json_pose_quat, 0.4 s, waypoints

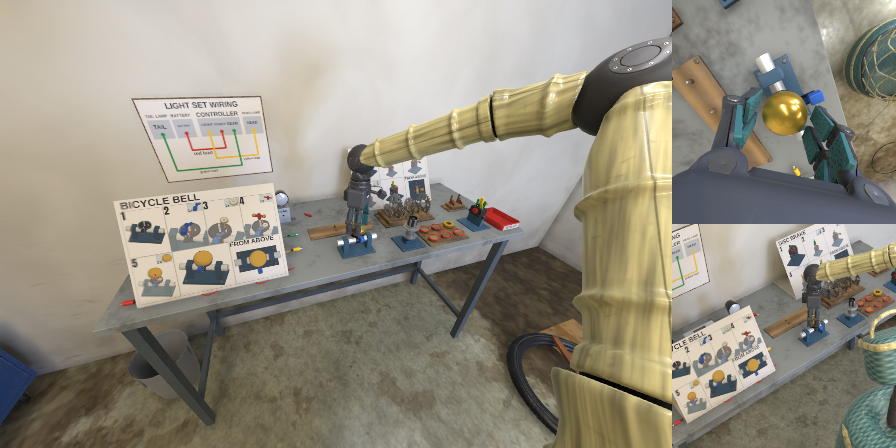R 765 -215 111, 0 0 -100, -81 59 0, 65. Camera 138 -18 543, 82 -16 -55, -19 -98 0
{"arm": {"position": [0.765, -0.215, 0.111], "rotation": [0.002, -0.455, 0.891, 0.002], "gripper": 0.065}}

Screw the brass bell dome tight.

{"arm": {"rotation": [0.004, -0.791, 0.611, 0.000]}}
